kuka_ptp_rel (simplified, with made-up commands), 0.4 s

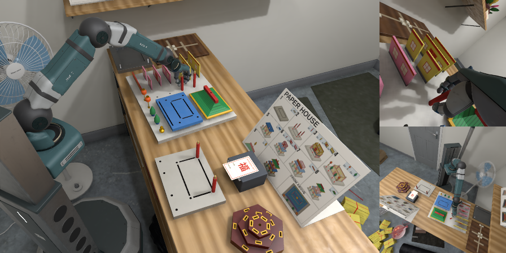R joints 23 49 83 11 0, 697 -249 70, 0 0 -100, 92 -38 0, 23, tips 15 28 125, 24 65 126, 7 65 125. Torso joints 611. Base. Camera -347 -732 928, 64 27 -72, 40 -92 1

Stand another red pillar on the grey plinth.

PTP_REL {A1 0.00, A2 1.40, A3 -0.16, A4 -1.24, A5 0.00}
